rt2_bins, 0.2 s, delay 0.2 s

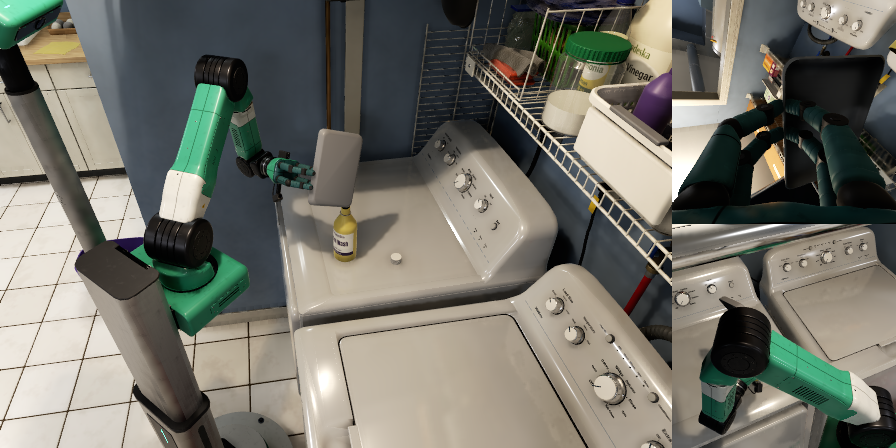R 392 -125 1246, -11 -97 21, 87 -20 -45, 0, tips 18 -5 145, 18 6 146, -18 6 145, -18 -5 145. Camera -363 -747 1940, 61 44 -65, 59 -81 0

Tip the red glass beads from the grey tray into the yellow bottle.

0 128 128 128 128 128 128 255 128 128 128 128 128 128 128 128 128 128 128 128
